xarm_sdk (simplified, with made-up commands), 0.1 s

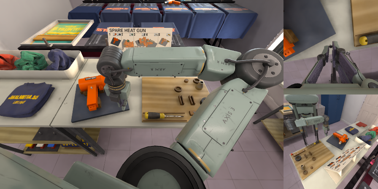R 478 215 107, 9 6 -99, 12 -99 -5, 8. Base. Head 20 50. Camera 228 26 536, 60 22 -77, 34 -94 0
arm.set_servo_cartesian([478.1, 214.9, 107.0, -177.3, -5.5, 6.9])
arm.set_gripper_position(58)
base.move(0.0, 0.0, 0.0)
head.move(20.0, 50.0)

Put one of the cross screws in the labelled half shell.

arm.set_servo_cartesian([454.8, 275.0, 111.4, -176.4, -6.3, 6.3])
arm.set_gripper_position(52)
base.move(-0.1, -0.1, 0.0)
